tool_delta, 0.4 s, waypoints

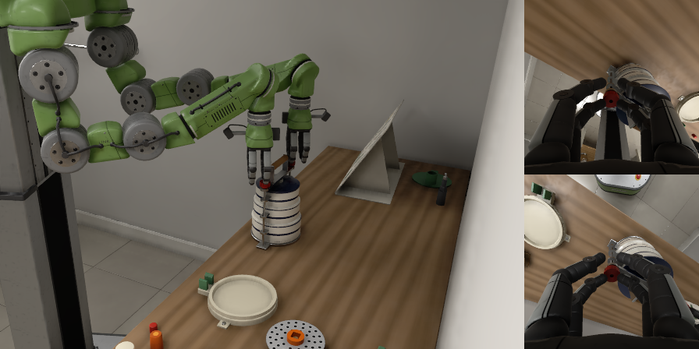R 4 506 1172, 1 100 0, -10 0 100, 15, tips 18 -16 147, 18 15 146, -18 16 147, -18 -15 147. L 117 507 1334, 0 100 0, 10 0 -99, 15, tips 19 15 147, 18 -15 147, -18 -16 147, -18 16 147. Base. Camera 724, 1 39 92, 100 -3 0

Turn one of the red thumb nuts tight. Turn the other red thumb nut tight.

R501500501500501498504t500497500i500503500m500502499r500497500 L500499502500500498503t500502500i500497500m500498501r500500500 B500500500
